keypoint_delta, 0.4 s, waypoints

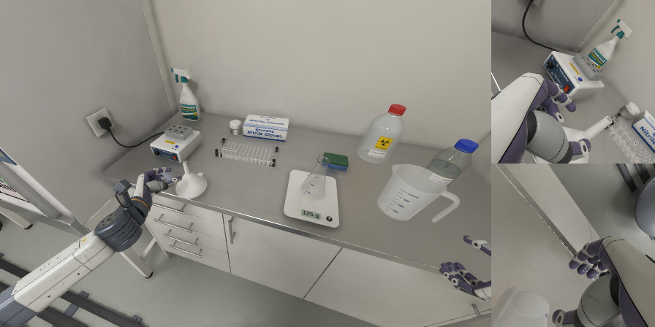R 504 448 183, 5 41 91, -2 91 -41, 60, tips 15 9 124, 21 84 125, 4 84 125, -12 85 122, -28 86 109. L -238 436 432, 64 26 73, 75 0 -66, 26, tips 15 -19 125, 15 -75 125, 6 -44 74, -10 -40 66, -21 -39 60. Base. Camera 539, 0 67 74, 100 0 0

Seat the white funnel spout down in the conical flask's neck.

R500500500500505499500497502t500500500i500500500m500500500r500500500l500500500 L532526531493499506506499495t500493499i500506500m500500500r499500499l500500500 B500500500
